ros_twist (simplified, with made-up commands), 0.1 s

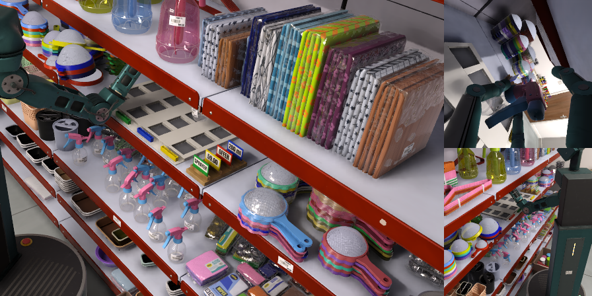R 581 360 518, 89 -41 -21, -26 -83 50, 67, tips 0 -24 153, 63 37 152, -24 14 154. Base. Camera 940 -1126 1315, -14 82 -56, 96 25 12

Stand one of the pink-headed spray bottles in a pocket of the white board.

twist: {linear: {x: 0.212, y: 0.100, z: -0.016}, angular: {x: 0.03, y: 0.05, z: 0.10}}
gripper: {position: 0.052}
thumb: {thumb_x: 0.000, thumb_y: 0.000, thumb_z: 0.000}
index: {index_x: 0.000, index_y: 0.000, index_z: 0.000}
middle: {middle_x: 0.000, middle_y: 0.000, middle_z: 0.000}
cmd_vel: {linear: {x: 0.000, y: 0.000}, angular: {z: 0.00}}
